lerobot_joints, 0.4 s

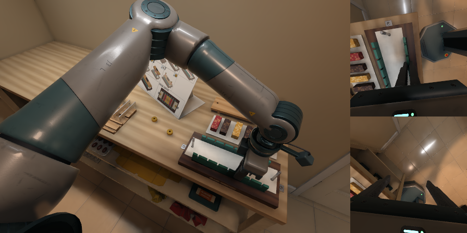R joints 97 85 -91 122 -87 94 -83, 431 -491 126, 0 0 -100, -87 -49 0, 128. L joints 104 -3 -108 111 -83 70 10, 411 -113 58, 0 4 -100, -98 18 1, 7. Torso joints 696. Base. Camera 132 20 563, 67 20 -71, 29 -96 0
{"right_j1.pos": 97.1, "right_j2.pos": 85.0, "right_j3.pos": -91.5, "right_j4.pos": 121.6, "right_j5.pos": -86.6, "right_j6.pos": 94.3, "right_j7.pos": -82.7, "right_grip.pos": 100, "left_j1.pos": 103.9, "left_j2.pos": -3.4, "left_j3.pos": -108.4, "left_j4.pos": 110.7, "left_j5.pos": -82.5, "left_j6.pos": 69.7, "left_j7.pos": 10.0, "left_grip.pos": 6, "t1.pos": 695.8, "forward.pos": 0.0, "left.pos": 0.0, "turn_left.pos": 0.0}

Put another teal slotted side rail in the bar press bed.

{"right_j1.pos": 97.1, "right_j2.pos": 85.0, "right_j3.pos": -91.5, "right_j4.pos": 121.6, "right_j5.pos": -86.5, "right_j6.pos": 94.3, "right_j7.pos": -82.7, "right_grip.pos": 100, "left_j1.pos": 102.8, "left_j2.pos": -1.8, "left_j3.pos": -108.8, "left_j4.pos": 112.3, "left_j5.pos": -84.8, "left_j6.pos": 67.5, "left_j7.pos": 10.6, "left_grip.pos": 0, "t1.pos": 695.8, "forward.pos": 0.1, "left.pos": 0.0, "turn_left.pos": 0.0}
